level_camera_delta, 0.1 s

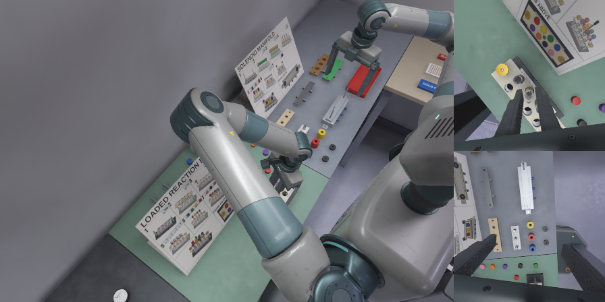R 407 772 775, 0 100 0, 66 0 -76, 128. L 151 968 444, -15 99 -6, -42 -1 91, 24. Base. Camera 1095, -1 85 53, 100 1 0

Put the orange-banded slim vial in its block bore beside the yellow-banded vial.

R500500500 L491455527501500499500 B500500500
